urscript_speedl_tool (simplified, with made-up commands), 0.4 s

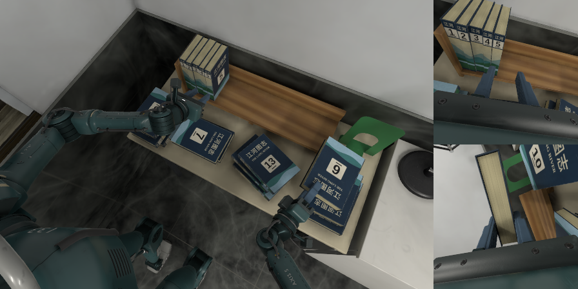R 235 751 165, 68 10 73, -19 98 4, 29. L -101 715 472, 42 53 74, 87 0 -49, 38. Base. Camera 1695, -6 92 38, 100 7 0

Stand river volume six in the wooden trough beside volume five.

right: speedl(in_tool([-0.204, -0.115, -0.005, -0.34, 0.13, 0.73]), a=5)
right: rq_move(255)
left: speedl(in_tool([-0.014, 0.029, -0.022, 0.01, 0.26, 0.01]), a=5)
left: rq_move(112)
set_base([0.000, 0.000, 0.000])
